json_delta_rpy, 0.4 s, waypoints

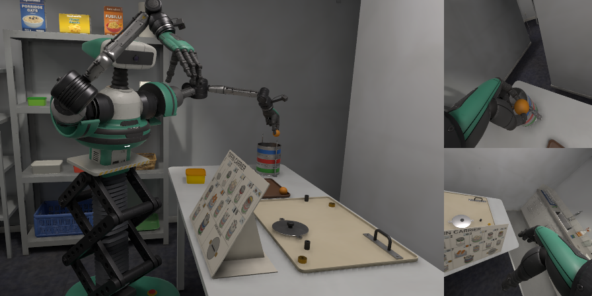R 494 -137 1275, 0 0 -100, 100 0 0, 96, tips 15 -12 123, 21 106 124, 4 106 125, -13 107 122, -28 104 102. L 373 750 1000, 17 3 -99, 19 -98 0, 18, tips 15 -24 125, 15 -70 125, 7 -44 67, -10 -41 60, -21 -40 54. Base. Camera 1206 -971 1312, -55 81 -21, 82 57 3

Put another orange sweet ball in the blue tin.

{"right": {"position": {"x": 0.2, "y": 0.2, "z": -0.1}}, "left": {"position": {"x": -28.0, "y": 63.3, "z": -19.2}, "rotation": {"roll": 0.1, "pitch": 0.1, "yaw": 2.2}, "grip": 0.04, "thumb": {"thumb_x": 0.2, "thumb_y": -6.1, "thumb_z": -1.0}, "index": {"index_x": 0.7, "index_y": 6.0, "index_z": -1.0}, "middle": {"middle_x": 0.0, "middle_y": 0.0, "middle_z": -0.1}, "ring": {"ring_x": -0.1, "ring_y": -0.2, "ring_z": -0.1}, "little": {"little_x": 1.0, "little_y": 0.1, "little_z": 0.6}}}
